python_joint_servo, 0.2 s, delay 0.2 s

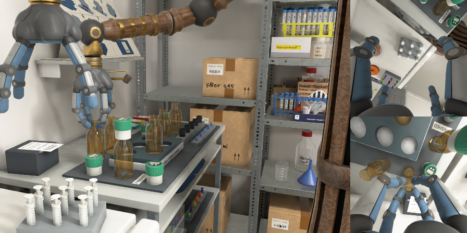R joints 1 52 -80 65 51 -81 -10, 656 141 148, 0 0 -100, 30 96 0, 26, tips 0 -22 179, 23 0 178, 0 23 179, -23 0 178. L joints 94 58 -102 122 56 -97 118, 477 452 291, 0 0 -100, -1 -100 0, 195, tips 0 110 179, 110 0 179, 0 -110 179, -110 0 179. Torso joints 673. Base. Camera -71 910 398, 48 -85 -22, -87 -49 1
right.servo_j([0.025, 0.901, -1.399, 1.131, 0.890, -1.418, -0.174])
right.gripper.move(0.026)
right.move_thumb(0.000, -0.022, 0.179)
right.move_index(0.023, 0.000, 0.178)
right.move_middle(0.000, 0.023, 0.179)
right.move_ring(-0.023, 0.000, 0.178)
left.servo_j([1.643, 1.009, -1.780, 2.125, 0.985, -1.701, 2.064])
left.gripper.move(0.195)
left.move_thumb(0.000, 0.110, 0.179)
left.move_index(0.110, 0.000, 0.179)
left.move_middle(0.000, -0.110, 0.179)
left.move_ring(-0.110, 0.000, 0.179)
torso.move(0.673)
base.move(0.000, 0.000, 0.000)

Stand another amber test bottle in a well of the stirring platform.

right.servo_j([0.170, 0.887, -1.450, 1.413, 0.872, -1.558, -0.048])
right.gripper.move(0.011)
right.move_thumb(0.000, -0.004, 0.169)
right.move_index(-0.002, -0.001, 0.163)
right.move_middle(0.001, -0.003, 0.163)
right.move_ring(0.002, 0.001, 0.163)
left.servo_j([1.645, 1.008, -1.781, 2.126, 0.984, -1.701, 2.064])
